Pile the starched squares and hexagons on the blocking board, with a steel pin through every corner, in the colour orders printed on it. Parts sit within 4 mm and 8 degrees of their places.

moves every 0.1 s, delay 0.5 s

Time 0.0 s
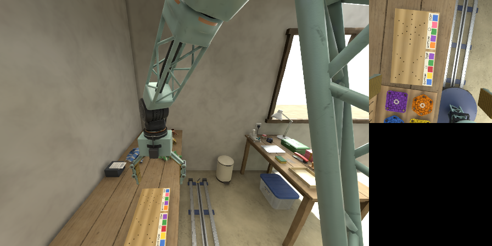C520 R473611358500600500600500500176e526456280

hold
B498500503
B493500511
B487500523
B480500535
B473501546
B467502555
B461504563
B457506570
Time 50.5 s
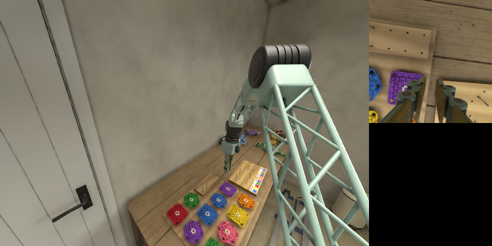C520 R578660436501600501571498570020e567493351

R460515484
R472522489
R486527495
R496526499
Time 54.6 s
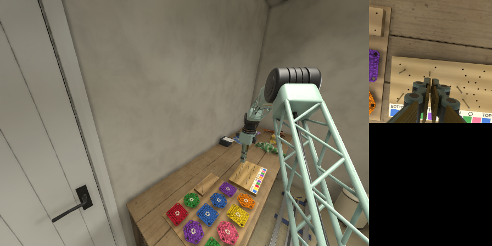C520 R619653457499600499571502570002e589508360

R534526516
R521529510
R510525505
R502516502
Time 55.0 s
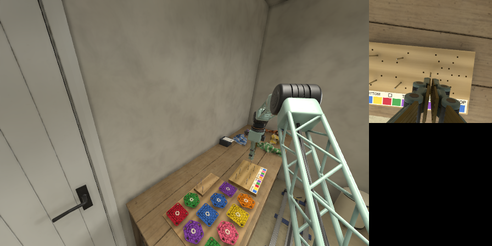C520 R641654467499600499571502570002e601521366

R499508500
hold
hold
hold
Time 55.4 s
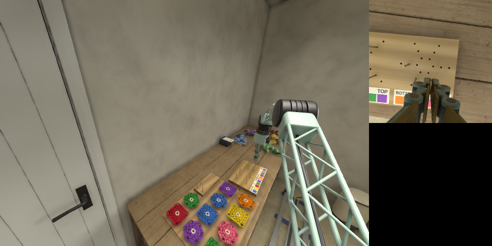C520 R654664473499600499571502570002e611536372

hold
hold
R500504500
R500508500
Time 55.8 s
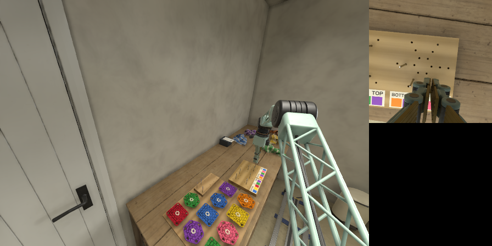C520 R654667473500600500571500570002e611537373

R500512500
R500512500
R500513500
R500513500
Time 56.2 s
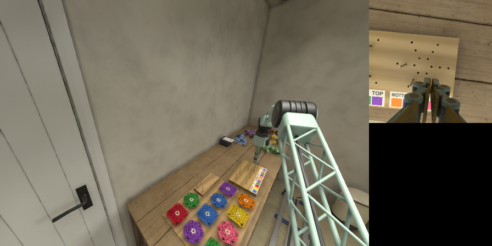C520 R654667473500600500571500570002e611537373

R500509500
hold
hold
hold
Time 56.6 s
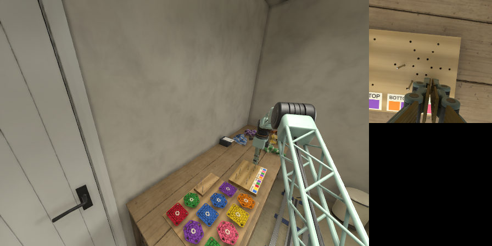C520 R654672473500600500571500570002e611539374

hold
R500500500500500500514
hold
hold
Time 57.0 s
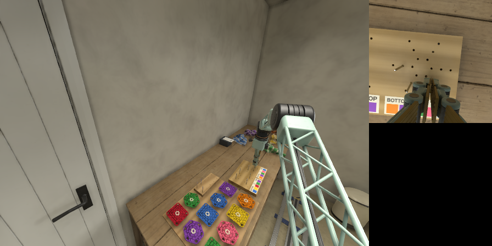C520 R654675473500600500571500570002e612541375

hold
hold
hold
R500497500
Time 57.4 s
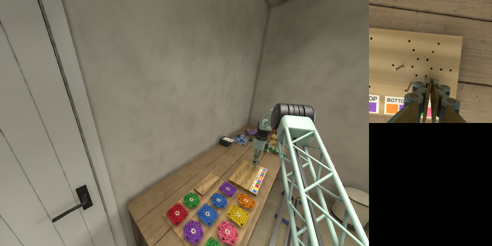C520 R654675473500600500571500570002e612541374

R500484500
R497471499
R485463495
R471467490
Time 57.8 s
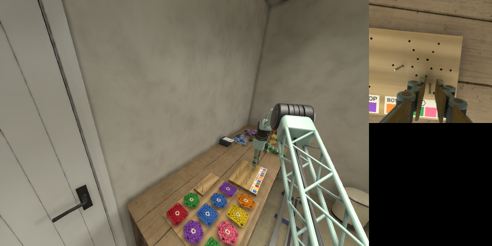C520 R654675473500600500571500570020e612541374

R458480486
R452493483
R448500482
R447500481
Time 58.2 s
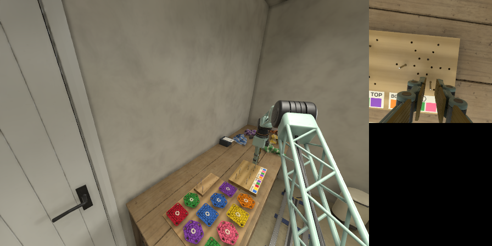C520 R653667473500600500571499570020e611537373

R447499481
R447500482
R448499481
R448500482
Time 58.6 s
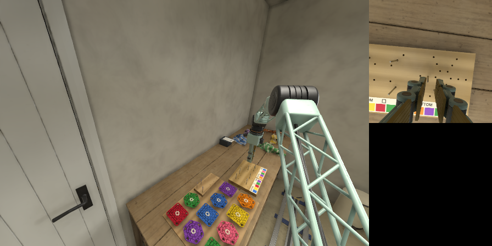C520 R635660466501600501571499570020e601522367

R448500482
R448500482
R447500482
R447500482
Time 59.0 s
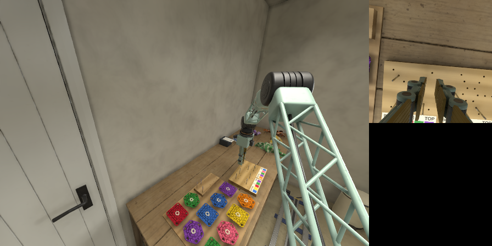C520 R612660458501600501571498570020e588511363

R448500482
R448499482
R448500482
R447500482
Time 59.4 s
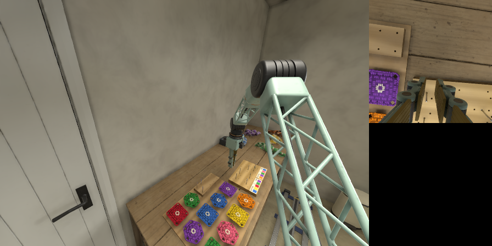C520 R590660450501600501571498570020e575502359

R447500481
R447500482
R448502482
R450506483
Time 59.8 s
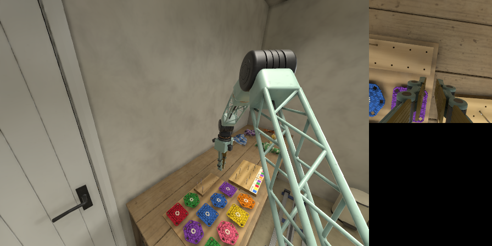C520 R568660442501600501571498570020e562496355

R460515487
R473524491
R487528496
R496525499
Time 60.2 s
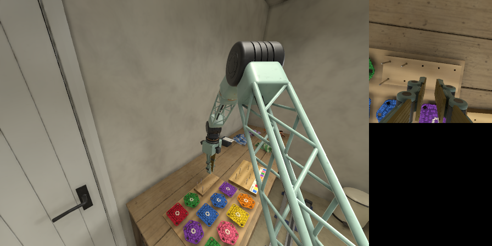C520 R545660434502600501571498570020e550492351

R500518500
R500513500
R500506500
hold
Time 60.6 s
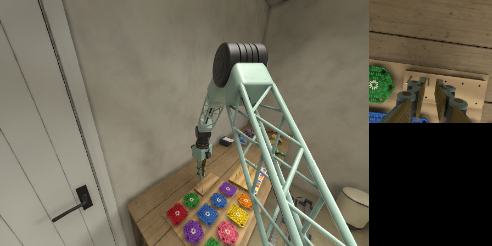C520 R530667429502600500571499570020e539493350

hold
R500500500500500500480
hold
hold
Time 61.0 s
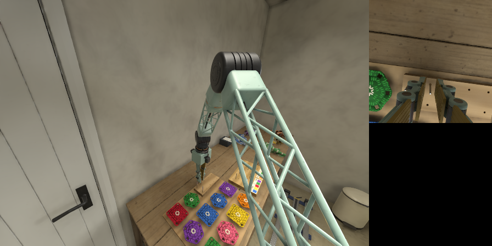C520 R530674429500600500571500570020e539498355

hold
hold
hold
R500496500
R500484500
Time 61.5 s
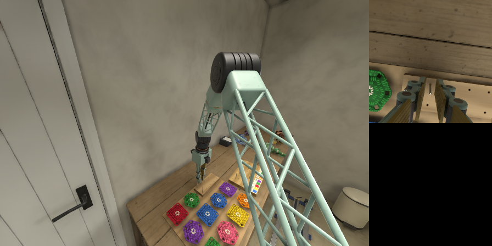C520 R530674429500600500571500570019e539498355

R503470501
R513461505
R525462511
R539471518
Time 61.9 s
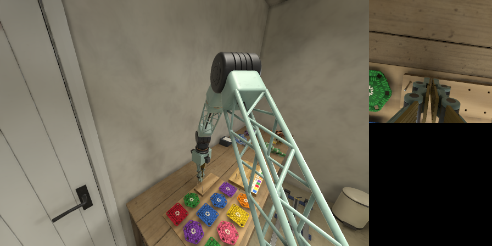C520 R530674429500600500571500570002e539498355

R548482522
R553491525
R554495525
R554499524501500499500
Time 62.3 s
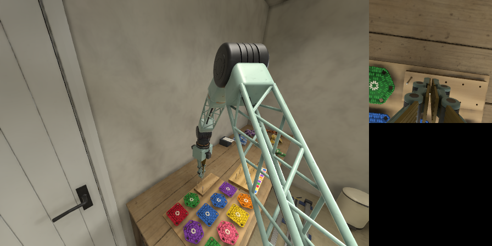C520 R532663430501600501571499570002e541492350

R554500524
R554500524
R553501524
R553502524
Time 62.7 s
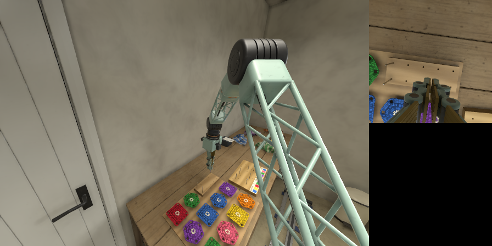C520 R550654438499600499571501570002e552492350

R554502524
R554501524
R554501523
R553501524
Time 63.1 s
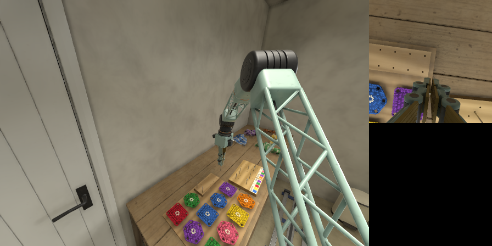C520 R573653448499600499571502570002e565498355

R554502524
R554501524
R553502524
R553503524
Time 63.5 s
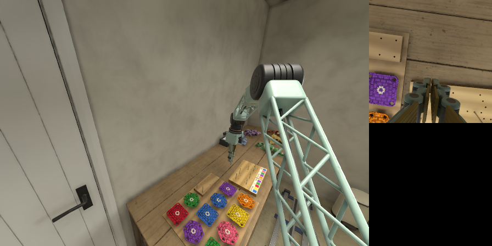C520 R595653459499600499571502570002e577506361

R553505524
R552510524
R548517522
R535527517
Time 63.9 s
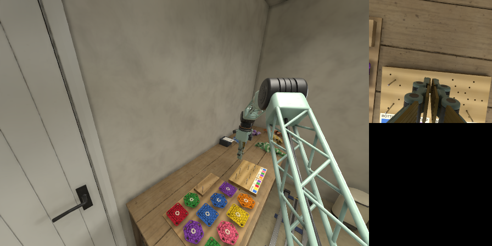C520 R618653469499600499571502570002e590517368

R522530510
R510525505
R502516502
hold
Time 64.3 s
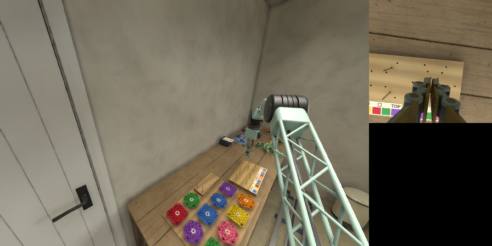C520 R640655479499600499571502570002e603534374

R499502500
hold
hold
R500504500
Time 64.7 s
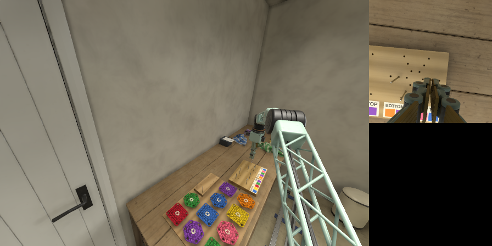C520 R651665483499600499571501570002e609548379

R500508500
R500512500
R500513500
R500513500
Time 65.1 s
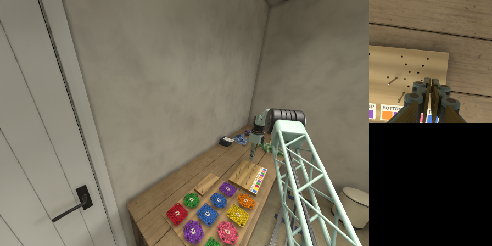C520 R651667484500600500571500570002e609547379

R500513500
R500509500
hold
hold
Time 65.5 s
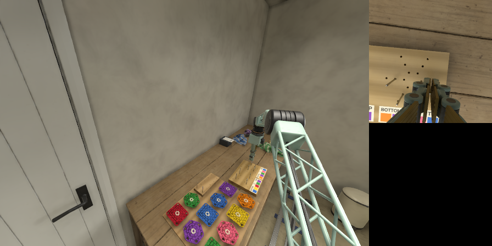C520 R651670483500600500571500570002e609549379

hold
R500500500500500500514
hold
hold
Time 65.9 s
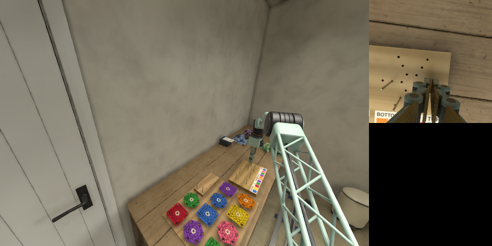C520 R651675483500600500571500570002e610551380

hold
R500494500
R500480500
R495468497
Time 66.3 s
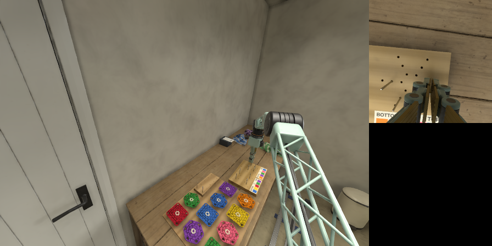C520 R651675484500600500571500570003e610551380

R484463491
R471470483
R461483477
R456496474
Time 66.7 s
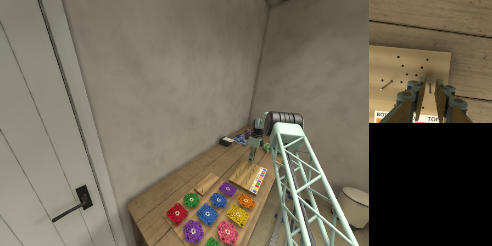C520 R651674483500600500571500570020e610551380

R453500472
R452499472
R453498472
R453500473
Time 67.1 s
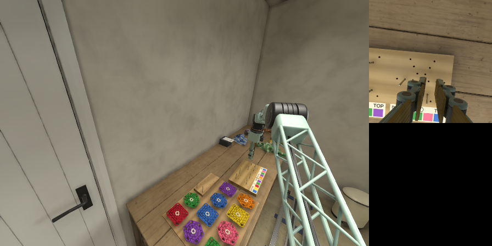C520 R645661480500600501571499570020e605537375

R453500473
R453500473
R453499472
R453499472
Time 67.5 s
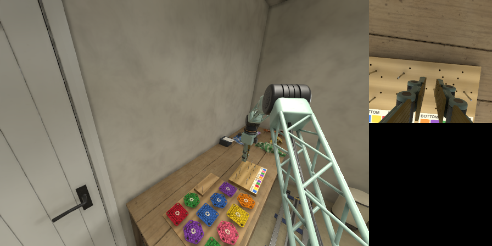C520 R625660468501600502571498570020e593519368

R453500473
R454500473
R454500473
R453500473
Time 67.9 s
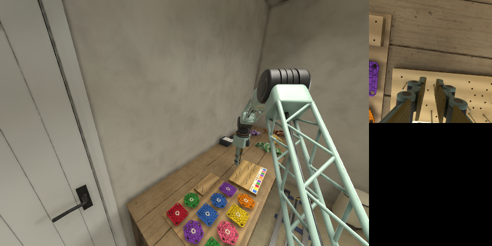C520 R605660456501600502571498570020e582507361

R453500473
R453500473
R453499473
R453500473
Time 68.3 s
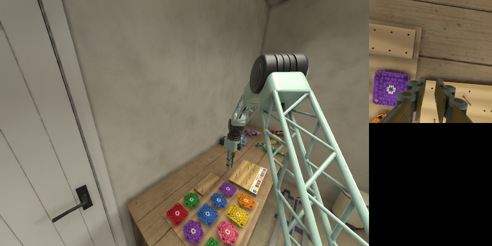C520 R585660444501600501571498570020e571498355

R453500473
R454501473
R453503474
R458508476
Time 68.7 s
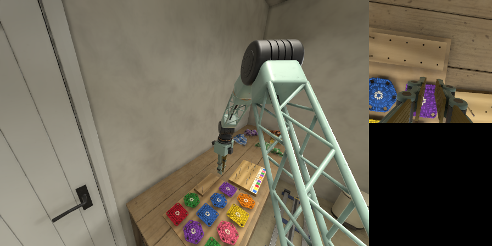C520 R565660432501600501571498570020e560491349

R467518481
R480525489
R491527496
R498524499
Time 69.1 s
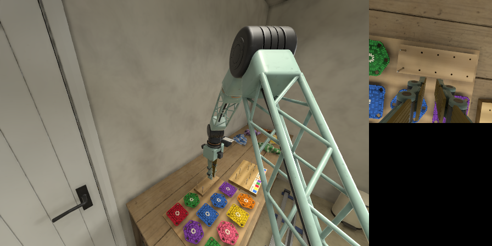C520 R545660420501600501571498570020e548486343

R501517500
R501510500
hold
hold
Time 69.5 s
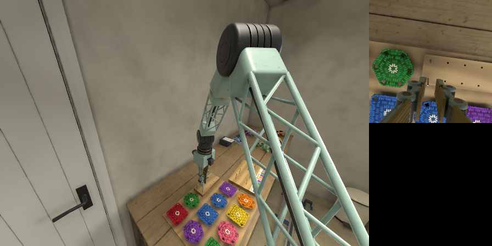C520 R531666412501600501571498570020e539486343

R499500501
hold
hold
R500500500500500500480
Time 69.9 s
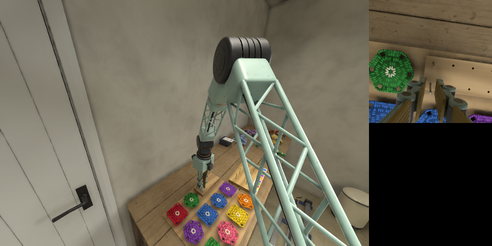C520 R530674412500600500571500570020e539491348

hold
hold
hold
hold
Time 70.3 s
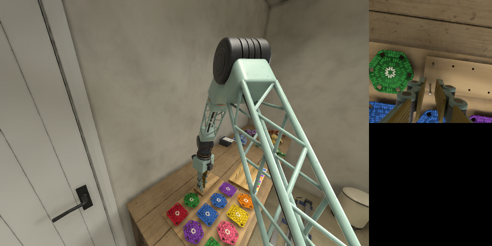C520 R530674412500600500571500570020e539491348

hold
R500498500
R500487500
R502473500
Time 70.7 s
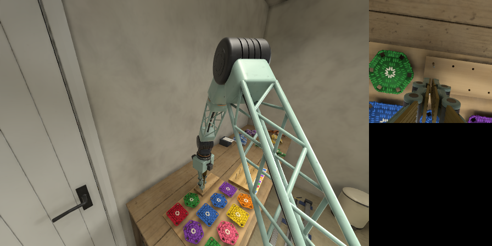C520 R530674412500600500571500570003e539491348

R510462506
R520460514
R533469522
R542480528
R547491532
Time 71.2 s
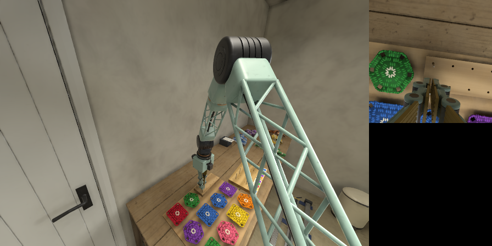C520 R530672412500600500571500570002e539490347

R549494532
R549498532
R549500533
R549501533
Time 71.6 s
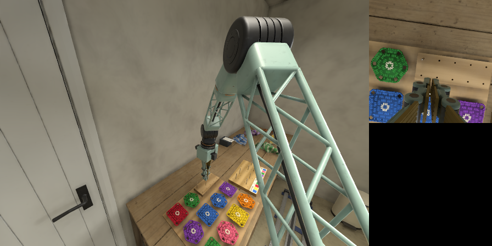C520 R538657417500600500571500570002e545483340

R549501532
R549501532
R549501533
R549502533
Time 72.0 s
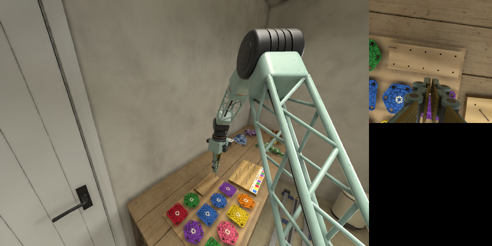C520 R558653431498600499571502570002e557488346

R549501533
R549502532
R549502532
R549502532
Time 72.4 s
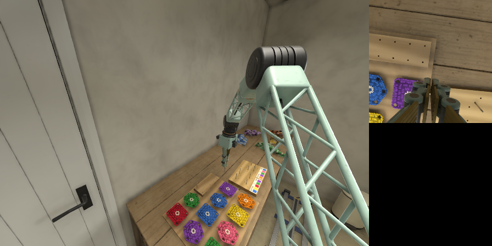C520 R579653444499600499571502570002e568496353

R548501533
R549502533
R549504532
R548510532
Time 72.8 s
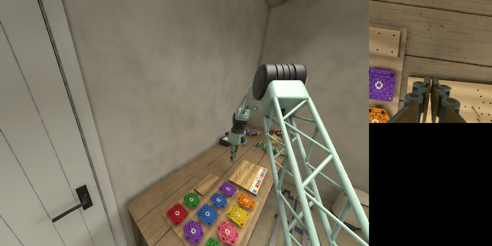C520 R599653458499600498571502570002e579506361

R545516531
R535526524
R522531515
R510526508
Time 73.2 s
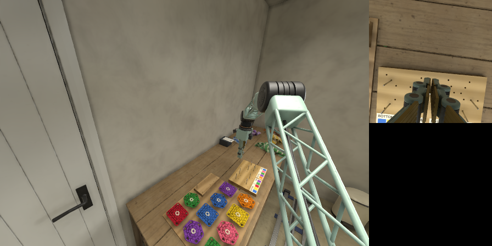C520 R619653472499600498571502570002e591521370

R503517503
R500508500
R499504500
hold
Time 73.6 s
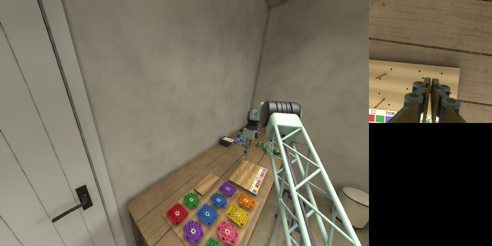C520 R637659484498600498571503570002e601541378

hold
R500504500
R500508500
R500512500
